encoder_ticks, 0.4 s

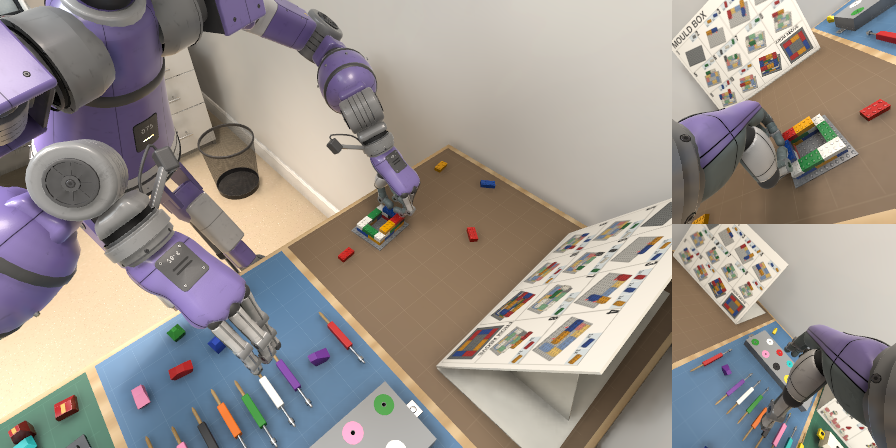R joints 69 62 -34 143 -129 97 -119, 419 -206 225, 0 0 -100, 100 0 0, 96, tips 15 -12 123, 21 106 124, 4 106 125, -13 107 122. L joints 34 59 -32 123 28 -58 38, 435 228 26, 1 0 -100, -98 22 -1, 0, tips 18 -39 103, 19 -57 104, 6 -44 66, -10 -40 59. Torso joints 404. Base. Camera 658 -331 655, -37 55 -75, 85 52 -4
2837,2754,1663,3679,579,3148,688,96,15,-12,123,21,106,124,4,106,125,-13,107,122,2434,2714,1688,3452,2371,1389,2486,0,18,-39,103,19,-57,104,6,-44,66,-10,-40,59,404,0,0,2048

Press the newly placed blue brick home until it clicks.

2838,2754,1663,3679,579,3148,688,96,15,-12,123,21,106,124,4,106,125,-13,107,122,2439,2712,1684,3451,2376,1381,2482,0,18,-36,106,18,-59,107,6,-44,68,-10,-41,60,404,0,0,2048
